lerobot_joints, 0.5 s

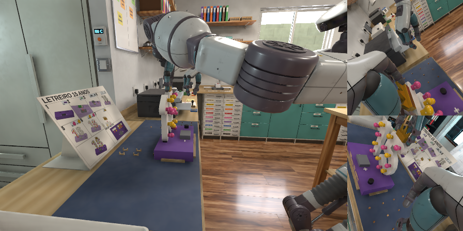R joints 93 63 -41 112 85 -79 2, 700 -295 218, 2 0 -100, 77 64 1, 14, tips 22 34 153, 23 82 155, 9 54 92. L joints 121 22 -68 74 106 -81 -36, 803 -55 276, 0 0 -100, 0 100 0, 44, tips 21 -14 153, 21 -102 155, 9 -55 84. Torso joints 385. Base. Camera 683 716 354, 12 -96 -27, -99 -13 0
{"right_j1.pos": 93.4, "right_j2.pos": 62.8, "right_j3.pos": -40.6, "right_j4.pos": 111.5, "right_j5.pos": 84.6, "right_j6.pos": -79.4, "right_j7.pos": 2.1, "right_grip.pos": 12, "right_thumb_x.pos": 21.5, "right_thumb_y.pos": 33.7, "right_thumb_z.pos": 152.9, "right_index_x.pos": 22.8, "right_index_y.pos": 82.3, "right_index_z.pos": 154.8, "right_middle_x.pos": 8.9, "right_middle_y.pos": 54.2, "right_middle_z.pos": 92.3, "left_j1.pos": 121.2, "left_j2.pos": 22.0, "left_j3.pos": -68.1, "left_j4.pos": 74.4, "left_j5.pos": 106.3, "left_j6.pos": -81.4, "left_j7.pos": -36.1, "left_grip.pos": 37, "left_thumb_x.pos": 21.5, "left_thumb_y.pos": -14.0, "left_thumb_z.pos": 153.3, "left_index_x.pos": 21.3, "left_index_y.pos": -101.9, "left_index_z.pos": 154.6, "left_middle_x.pos": 8.6, "left_middle_y.pos": -54.6, "left_middle_z.pos": 84.2, "t1.pos": 384.7, "forward.pos": 0.0, "left.pos": 0.0, "turn_left.pos": 0.0}

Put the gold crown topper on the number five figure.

{"right_j1.pos": 93.1, "right_j2.pos": 62.9, "right_j3.pos": -40.6, "right_j4.pos": 111.6, "right_j5.pos": 84.6, "right_j6.pos": -79.1, "right_j7.pos": 2.0, "right_grip.pos": 12, "right_thumb_x.pos": 21.7, "right_thumb_y.pos": 33.5, "right_thumb_z.pos": 153.7, "right_index_x.pos": 22.6, "right_index_y.pos": 82.2, "right_index_z.pos": 154.8, "right_middle_x.pos": 8.8, "right_middle_y.pos": 54.2, "right_middle_z.pos": 92.5, "left_j1.pos": 122.8, "left_j2.pos": 21.7, "left_j3.pos": -68.3, "left_j4.pos": 73.4, "left_j5.pos": 107.4, "left_j6.pos": -82.1, "left_j7.pos": -35.9, "left_grip.pos": 37, "left_thumb_x.pos": 21.6, "left_thumb_y.pos": -13.3, "left_thumb_z.pos": 153.3, "left_index_x.pos": 21.3, "left_index_y.pos": -102.3, "left_index_z.pos": 154.6, "left_middle_x.pos": 8.6, "left_middle_y.pos": -53.9, "left_middle_z.pos": 92.3, "t1.pos": 386.9, "forward.pos": 0.0, "left.pos": -0.1, "turn_left.pos": 0.0}
